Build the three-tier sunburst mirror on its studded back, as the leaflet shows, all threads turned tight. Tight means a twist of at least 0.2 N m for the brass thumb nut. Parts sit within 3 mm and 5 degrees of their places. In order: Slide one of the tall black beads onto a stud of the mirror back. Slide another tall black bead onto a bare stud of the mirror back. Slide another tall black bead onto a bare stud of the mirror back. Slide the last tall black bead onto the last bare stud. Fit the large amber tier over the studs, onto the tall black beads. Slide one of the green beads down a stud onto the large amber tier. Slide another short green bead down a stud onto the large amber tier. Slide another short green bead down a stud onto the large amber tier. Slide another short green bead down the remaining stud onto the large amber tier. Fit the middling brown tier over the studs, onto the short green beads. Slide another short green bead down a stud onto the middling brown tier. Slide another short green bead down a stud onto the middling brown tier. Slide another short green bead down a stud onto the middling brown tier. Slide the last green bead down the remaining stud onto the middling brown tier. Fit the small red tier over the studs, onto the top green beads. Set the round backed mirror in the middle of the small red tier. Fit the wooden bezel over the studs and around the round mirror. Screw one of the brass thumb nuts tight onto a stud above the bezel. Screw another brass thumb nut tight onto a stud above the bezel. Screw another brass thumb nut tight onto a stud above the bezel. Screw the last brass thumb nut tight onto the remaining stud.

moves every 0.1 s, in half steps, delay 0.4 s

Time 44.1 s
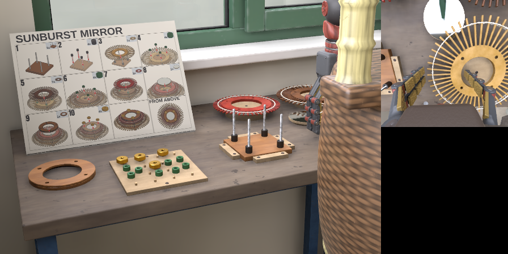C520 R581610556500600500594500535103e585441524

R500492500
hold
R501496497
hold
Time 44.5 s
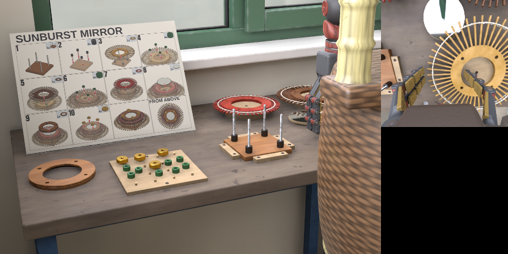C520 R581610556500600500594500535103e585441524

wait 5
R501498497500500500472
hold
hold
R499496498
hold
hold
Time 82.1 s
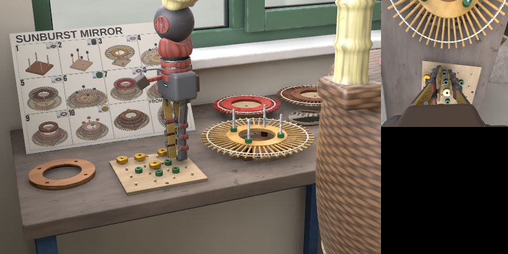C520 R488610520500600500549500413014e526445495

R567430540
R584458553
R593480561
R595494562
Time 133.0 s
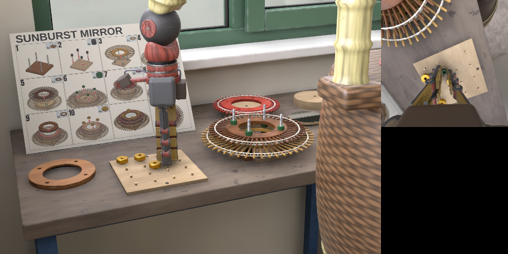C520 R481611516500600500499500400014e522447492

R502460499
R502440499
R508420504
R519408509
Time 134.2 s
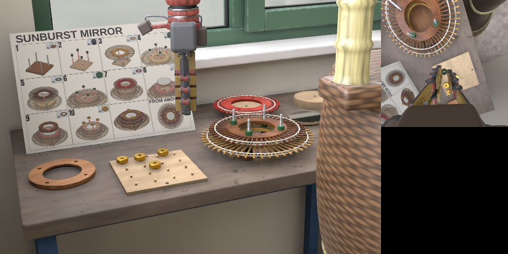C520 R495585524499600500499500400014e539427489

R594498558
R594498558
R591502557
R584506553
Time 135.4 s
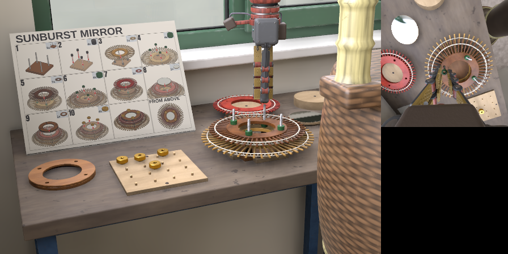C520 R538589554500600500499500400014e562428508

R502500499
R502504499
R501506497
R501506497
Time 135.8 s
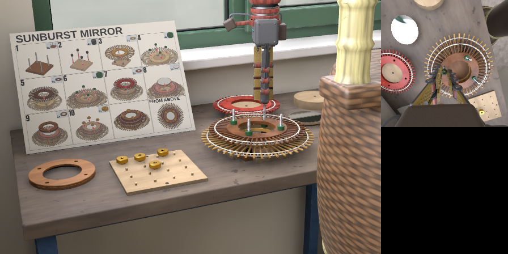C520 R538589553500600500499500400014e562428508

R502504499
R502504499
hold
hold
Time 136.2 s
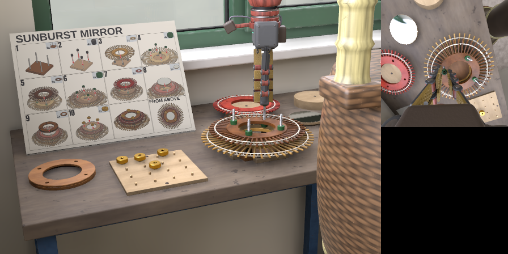C520 R538591553500600500499500400014e562429509

hold
R504506499
R502518499
R502528499
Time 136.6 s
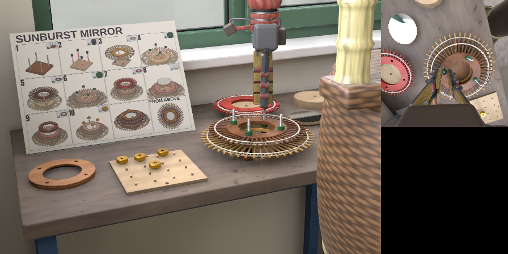C520 R538592554500600500499500400014e561430510

R501532497
R503524497
R503516497
hold
hold
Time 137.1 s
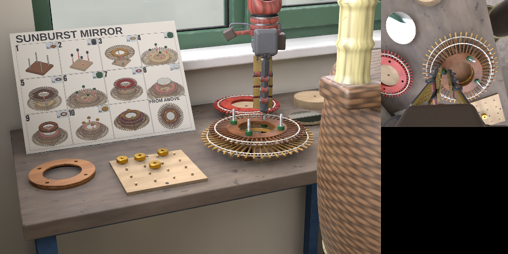C520 R538596554500600500499500400014e560433512

R501500497500500500540
R502500499500500500540
R502498499500502500540
R502498499500500500540
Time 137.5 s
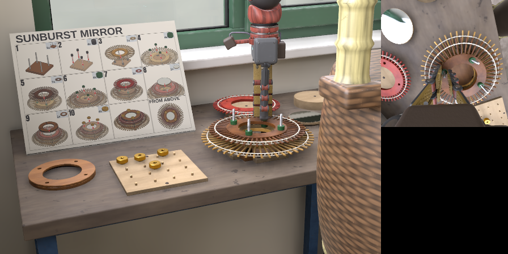C520 R538600554500600500499500400014e559435514

R501496497500500500540
R503496497501500502538
hold
hold
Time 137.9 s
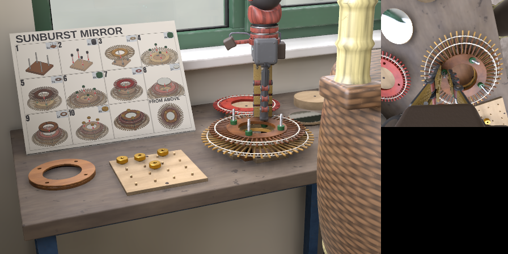C520 R538600554500600500498500400020e559436514

hold
R500488500
R502476499
R502454499
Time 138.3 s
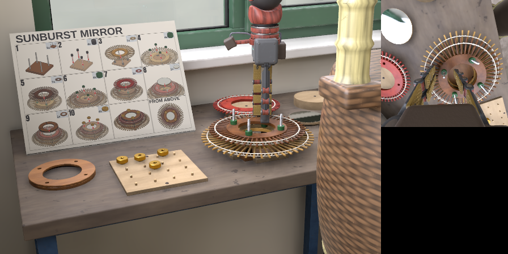C520 R538600553500600500499500400054e559436514

R503438501500498500500
R496442514499490498500
R489456531499478498500
R479478546500458500500
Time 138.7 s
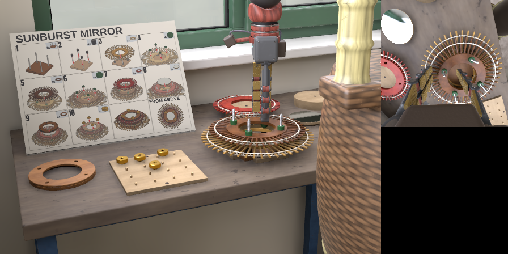C520 R538598554500600500498500400066e560434513

R476492556498440501500
R476500556500428500500
R478498555500424500500
R477498553500422500500
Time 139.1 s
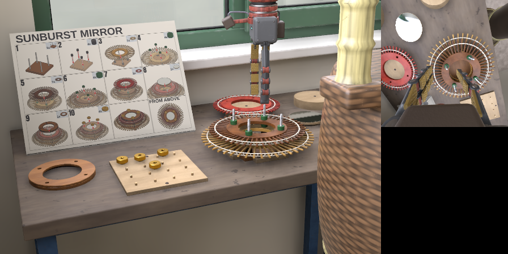C520 R536587557500600501506501400066e562428509

R478498555500422500500
R478500555503422501500
R476498558503422501500
R476500556500422500500
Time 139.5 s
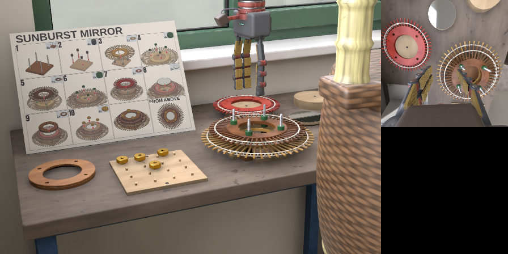C520 R531587568500600500552500414066e559432514

R476500556500422500500
R477506553501422502500
R478510555503426501500
R480520550503436501500
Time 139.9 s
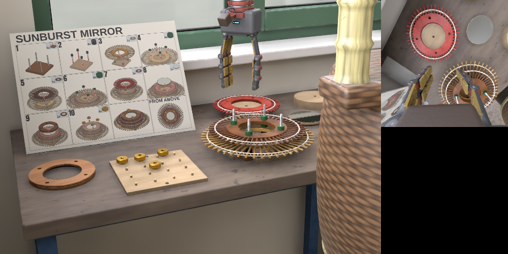C520 R526588580500600500589500455066e557437520

R483530545503450501500
R487544533500468500500
R491550524
R495546512503496501500
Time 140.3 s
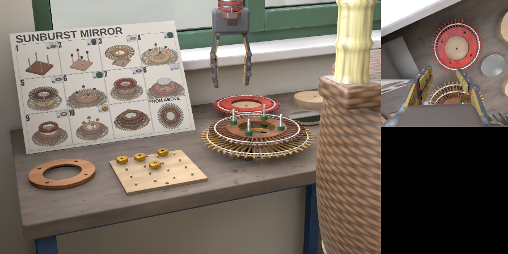C520 R520590592500600499600500509066e554445526

R499534503
R501516497
R503502497
hold
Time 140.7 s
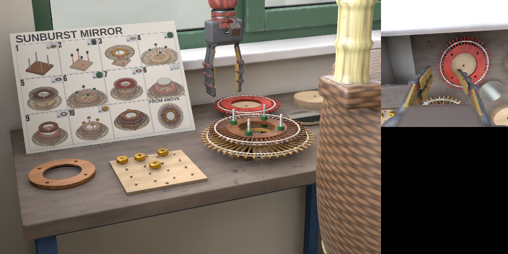C520 R517598600501600499594500534066e551455533

hold
R502498499
R502500499
R503502497
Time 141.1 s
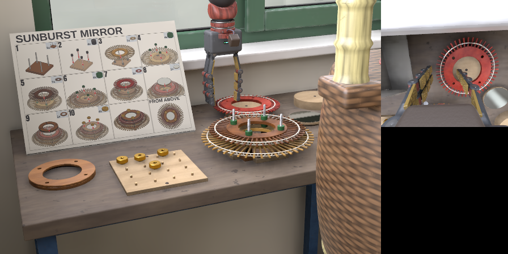C520 R516604600500600500594500535066e550459534

R503502495
R503504495
R503506497
R503508497
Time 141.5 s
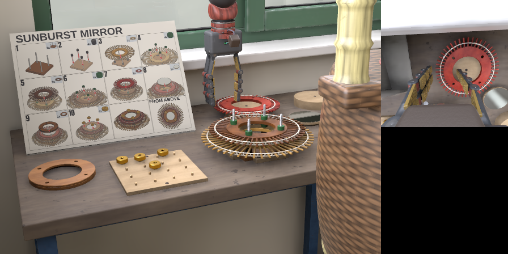C520 R516604600500600500594500534066e550459534

R503508497
R501508497
R502508499
R502508499
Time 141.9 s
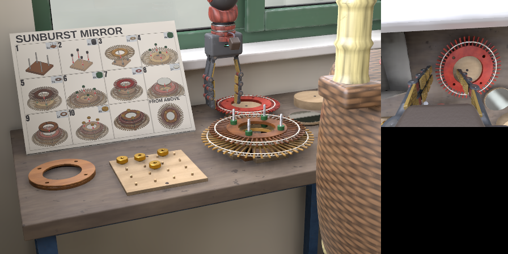C520 R516606600500600500594500534066e550460534

R502506499
R501496497
hold
hold
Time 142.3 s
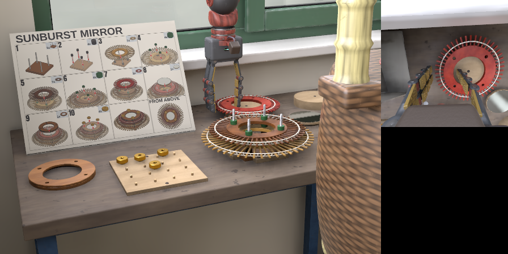C520 R516608600500600500594500534066e550462535

hold
hold
hold
hold
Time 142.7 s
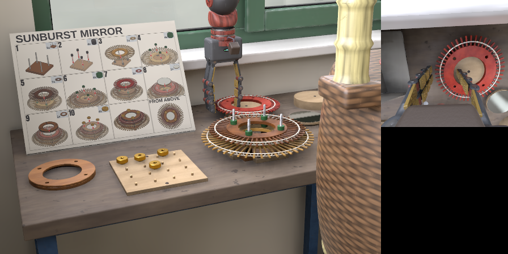C520 R516608600500600500594500534066e550462535

R504496499
hold
hold
hold
R501496497500500500473
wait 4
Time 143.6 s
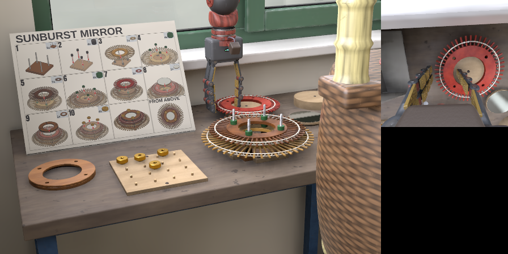C520 R517608600500600500594500534066e550462535

R502496499
hold
hold
hold
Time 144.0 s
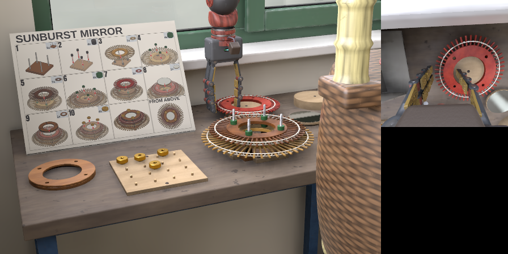C520 R516608600500600500594500534060e550462535

hold
R501490497
R501478497
R502456499
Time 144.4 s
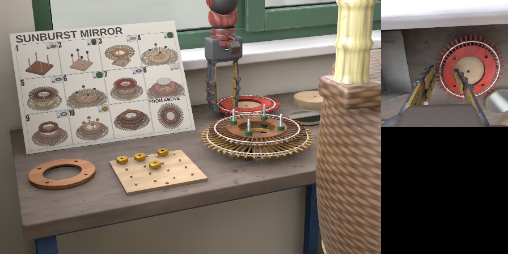C520 R516608600500600500594500534050e550462535

R503434497
R503416484
R503408461
R502420432
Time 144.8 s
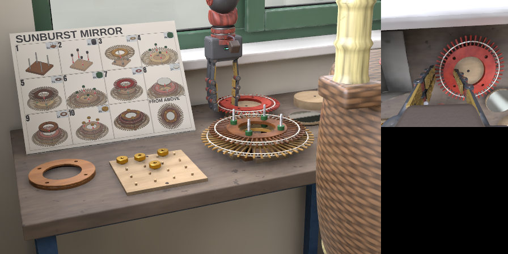C520 R516608600500600500594500534049e550461534

R502450407
R503478390
R502492386
R502496386
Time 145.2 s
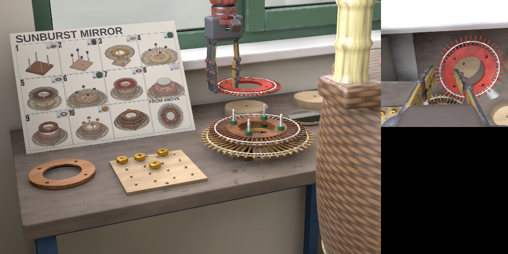C520 R517592597500600501594500534049e552448528

R502498386
R503498384
R503496384
R502498388
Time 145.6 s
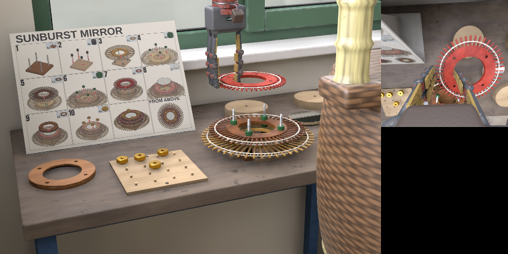C520 R517585576500600501594500534049e553436516

R500500395
R503510417
R503520451
R502522480
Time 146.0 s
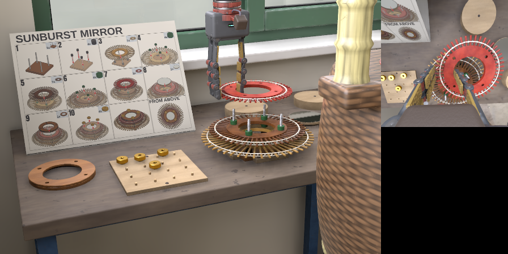C520 R517585552500600501594500534049e552428504

R501512496
R502500499
hold
hold
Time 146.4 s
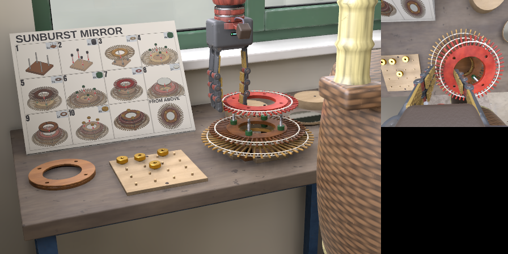C520 R517588535500600501594499534049e550426497

hold
hold
R502498499500498500500
R504500499
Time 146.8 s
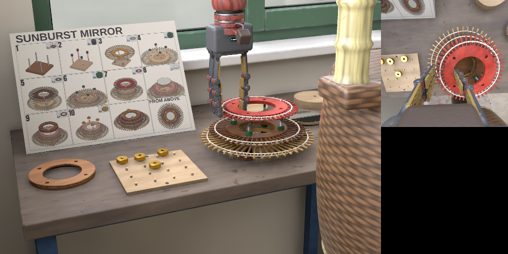C520 R517590535500600500594500534049e549427498

R504502499
R504504499
R502506499
R502506499
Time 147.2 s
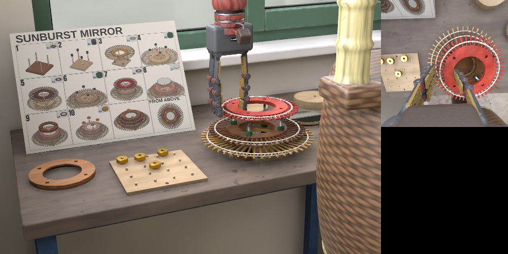C520 R517590535500600500594500535049e549427498

R502506499
R504504499
hold
hold
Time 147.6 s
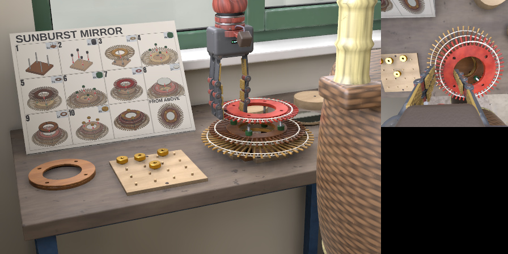C520 R517591535500600500594500535049e549428499

hold
R501510497
R501522497
R502526499
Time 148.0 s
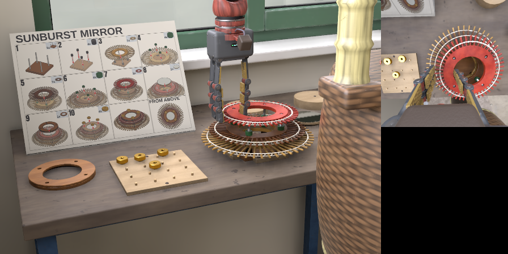C520 R517593535500600500594500535049e548429500

R502518499
hold
hold
R502498499
hold
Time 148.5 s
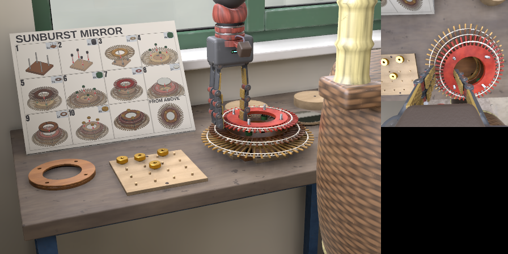C520 R517597535500600500594500535049e547432501

R502498499500500500540
R502498499500500500540
R502498499501500502540
R502498499501500502540
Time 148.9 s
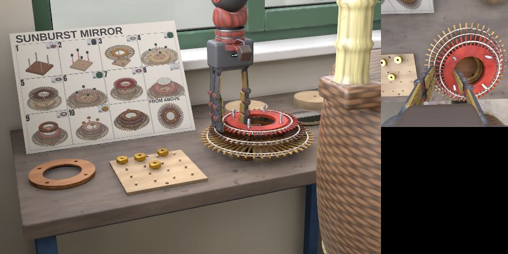C520 R517598535500600500594500535049e546433502

R502498499500500500540
R501496497500498500540
R501496497500498500540
R504496499500500500540
R504494499500500500540
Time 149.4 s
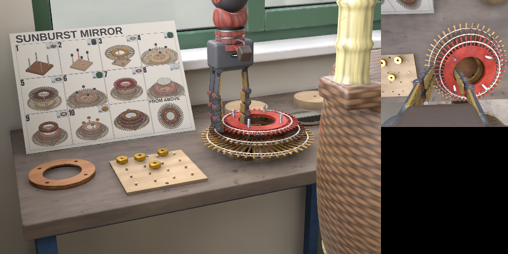C520 R517598535500600500594500535056e546433502

R502486499
R502472499
R508450504
R519434513
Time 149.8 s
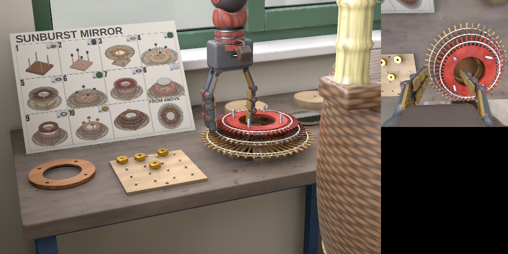C520 R517598535500600500593500536089e546433502

R544448541
R571478566
R586498580
R587502584
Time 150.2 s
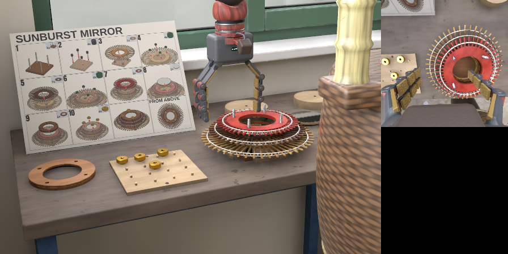C520 R517593535500600500593500536120e548430500

R587502584
R587500582
R586500580
R589500581
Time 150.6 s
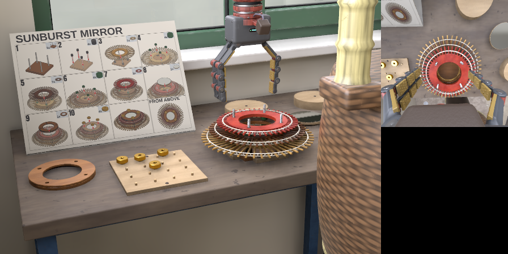C520 R529587547499600500593501536120e558426504

R589504581
R586510580
R578528574
R567548565
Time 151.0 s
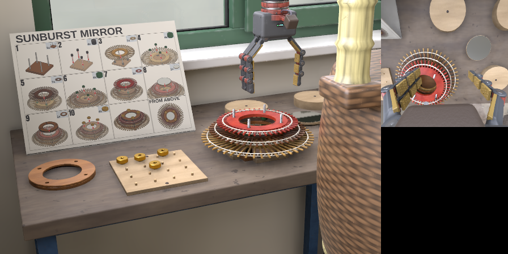C520 R546587564499600499593501536120e568429513

R547572544
R529586524
R513582508
R504566501
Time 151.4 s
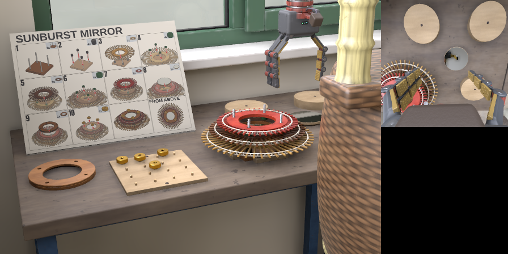C520 R561589579499600499593501536120e577434523

R501544496
R499528496
R499512498
hold
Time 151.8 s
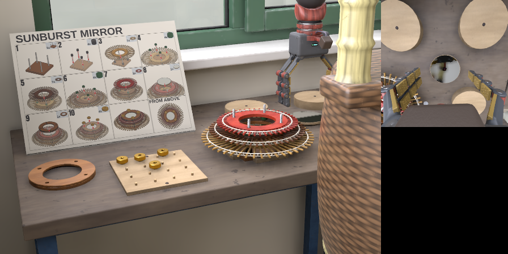C520 R570606588500600499593501536120e580448533

hold
R502498499
hold
hold
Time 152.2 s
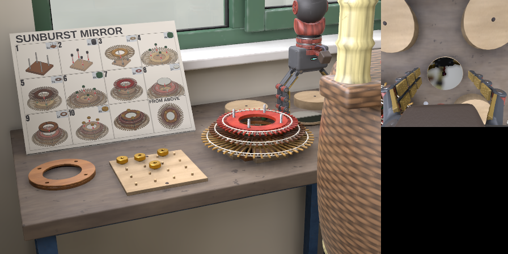C520 R570613588500600500593500536120e579453536

R503496497500502500463
R506496494
hold
hold
hold
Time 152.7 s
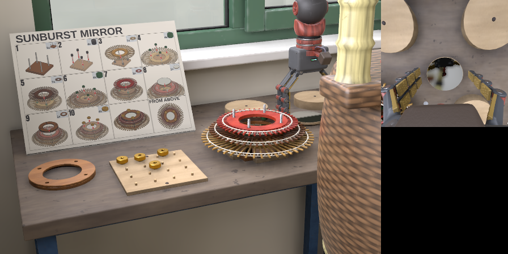C520 R570614588500600500593500536120e579453536

hold
hold
hold
hold
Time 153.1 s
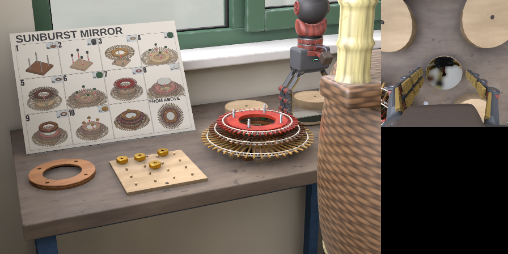C520 R571614587500600500594500535110e580453536

hold
hold
hold
hold
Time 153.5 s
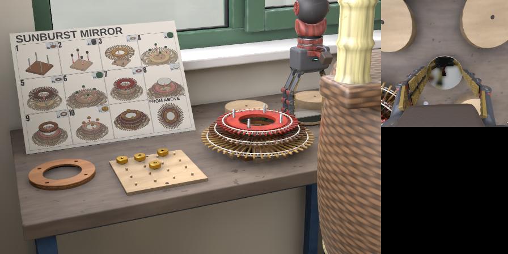C520 R571614587500600500594500535095e580453536

R501494497
R501484497
R502468499
R502444499
R499420498
R495400491
R485394480
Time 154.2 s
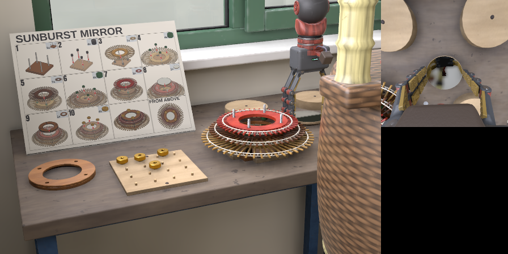C520 R571613587500600500594500535094e580452535

R465410456
R446438435
R434468416
R428486412
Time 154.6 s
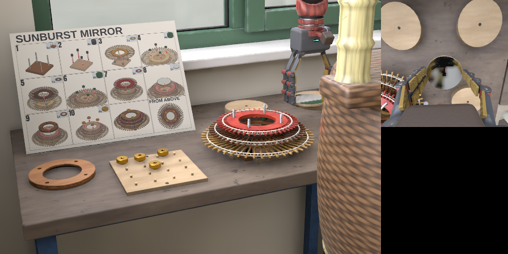C520 R571599587500600501594500535094e581441529

R427496410
R427498410
R427498410
R427496410
